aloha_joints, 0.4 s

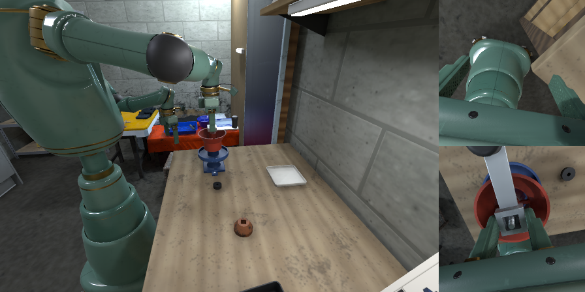R joints 74 60 -87 108 107 -97 -73, 417 -306 188, 1 0 -100, -47 -88 0, 36. L joints 23 -5 -48 88 61 -133 99, 348 -22 55, 0 0 -100, 0 -100 0, 110. Torso joints 469. Base. Camera 46 -913 473, 49 74 -46, 83 -56 -3
[0.394, -0.085, -0.837, 1.537, 1.065, -2.317, 1.729, 1.00, 1.299, 1.055, -1.510, 1.890, 1.868, -1.698, -1.283, 0.32, 0.469, 0.000, 0.000, 0.000]

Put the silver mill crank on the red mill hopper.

[0.393, -0.084, -0.837, 1.537, 1.065, -2.317, 1.729, 1.00, 1.275, 1.050, -1.511, 1.884, 1.836, -1.673, -1.292, 0.19, 0.469, 0.000, 0.000, 0.000]
